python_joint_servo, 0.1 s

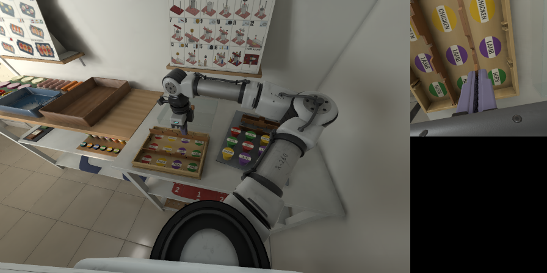R joints 44 105 -83 118 106 -89 -8, 645 118 99, 0 0 -100, 99 -14 0, 3. Torso joints 604. Base. Camera 248 5 533, 65 4 -76, 6 -100 0
arm.servo_j([0.776, 1.824, -1.453, 2.057, 1.844, -1.556, -0.137])
arm.gripper.move(0.003)
torso.move(0.604)
base.move(0.000, 0.000, 0.000)

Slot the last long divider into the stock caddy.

arm.servo_j([0.744, 1.822, -1.452, 2.061, 1.846, -1.554, -0.107])
arm.gripper.move(0.000)
